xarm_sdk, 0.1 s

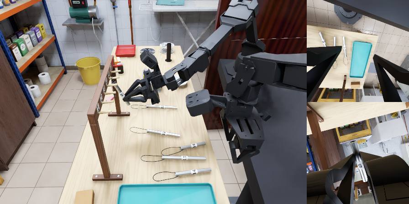R 575 -18 156, 89 24 -38, -25 97 2, 11. L 282 179 180, 0 5 -100, -3 100 5, 66. Camera 420 500 545, 10 -79 -61, -99 -12 -1
right.set_servo_cartesian([575.4, -17.7, 156.1, 176.4, 67.9, -168.7])
right.set_gripper_position(141)
left.set_servo_cartesian([281.7, 178.8, 180.1, 177.1, -0.1, -178.5])
left.set_gripper_position(850)

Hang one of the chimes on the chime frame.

right.set_servo_cartesian([582.3, -10.5, 132.5, 180.9, 73.5, -164.5])
right.set_gripper_position(12)
